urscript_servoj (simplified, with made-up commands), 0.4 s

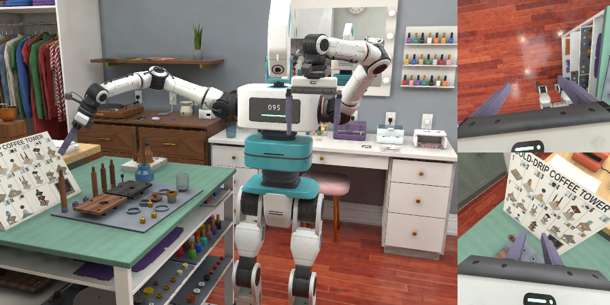R joints -18 114 1 70 92 -57 50, 459 -761 238, 28 -49 -83, -86 -51 1, 40. L joints 139 25 -123 72 -47 97 -144, 497 195 375, 0 0 -100, 0 -100 0, 128. Torso joints 391. Base. Camera 1813 364 654, -92 -30 -25, -31 95 0
right: servoj([-0.3229, 1.9868, 0.0152, 1.2136, 1.6048, -0.9966, 0.8771])
right: rq_move(176)
left: servoj([2.4179, 0.4386, -2.1506, 1.2494, -0.8239, 1.6931, -2.5113])
left: rq_move(0)
set_torso([0.391])
set_base([0.000, 0.000, 0.0000])

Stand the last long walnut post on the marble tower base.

right: servoj([-0.5924, 2.0218, 0.2203, 1.1250, 1.7312, -0.8704, 0.6669])
left: servoj([2.4175, 0.4398, -2.1507, 1.2516, -0.8237, 1.6919, -2.5104])
